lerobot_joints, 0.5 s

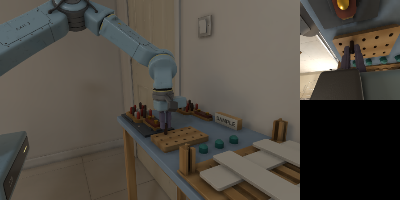R joints -26 55 -46 95 -116 -61 66, 613 -24 52, 0 -1 -100, 100 2 0, 10. Torso joints 498. Base. Camera 342 -554 278, 38 90 -23, 92 -40 -4
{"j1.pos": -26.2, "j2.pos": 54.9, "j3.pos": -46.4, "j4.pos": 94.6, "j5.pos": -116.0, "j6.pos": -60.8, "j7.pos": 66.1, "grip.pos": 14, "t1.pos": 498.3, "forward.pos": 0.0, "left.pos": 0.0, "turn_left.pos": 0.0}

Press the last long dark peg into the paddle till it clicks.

{"j1.pos": -32.4, "j2.pos": 49.7, "j3.pos": -49.5, "j4.pos": 94.1, "j5.pos": -118.9, "j6.pos": -66.7, "j7.pos": 75.2, "grip.pos": 1, "t1.pos": 498.3, "forward.pos": 0.0, "left.pos": -0.1, "turn_left.pos": 0.0}
